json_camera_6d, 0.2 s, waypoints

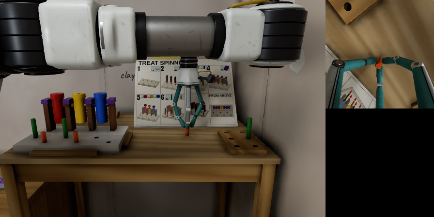R 89 59 775, 1 97 24, -91 11 -40, 13, tips 0 -15 200, 10 6 199, -10 6 199. Camera 287, -1 -97 -24
{"arm": {"position": [0.089, 0.059, 0.775], "rotation": [0.418, 0.216, -0.882, -0.908, 0.109, -0.404], "gripper": 0.013, "thumb": [0.000, -0.015, 0.200], "index": [0.010, 0.006, 0.199], "middle": [-0.010, 0.006, 0.199]}}

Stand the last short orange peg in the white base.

{"arm": {"position": [0.089, 0.059, 0.775], "rotation": [0.418, 0.217, -0.882, -0.908, 0.109, -0.404], "gripper": 0.011, "thumb": [0.000, -0.012, 0.199], "index": [0.008, 0.005, 0.198], "middle": [-0.007, 0.005, 0.198]}}
